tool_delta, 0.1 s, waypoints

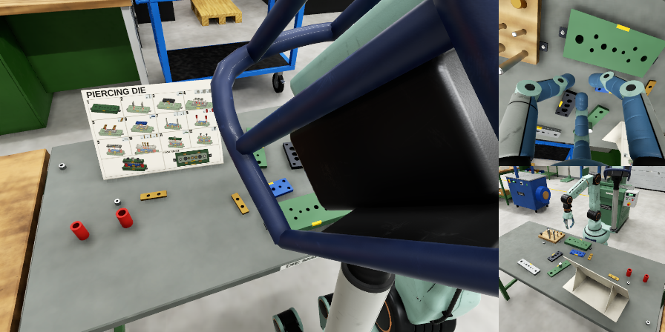R 277 567 562, -1 100 1, -100 -1 -9, 22, tips 0 -19 146, 16 9 146, -16 9 146. Base. Camera 759, 2 73 69, 100 -3 0

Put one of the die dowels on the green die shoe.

R494459510500500530499t500500500i500500500m500500500 B500500500
